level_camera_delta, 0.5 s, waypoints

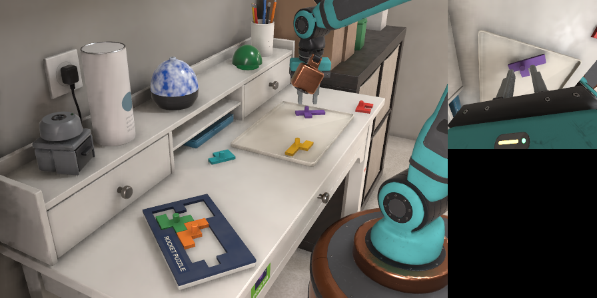R 238 507 1286, 0 100 0, 100 0 -2, 32. Camera 558, -1 46 89, 100 1 0

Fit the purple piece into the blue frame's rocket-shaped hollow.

R500521500501500501500
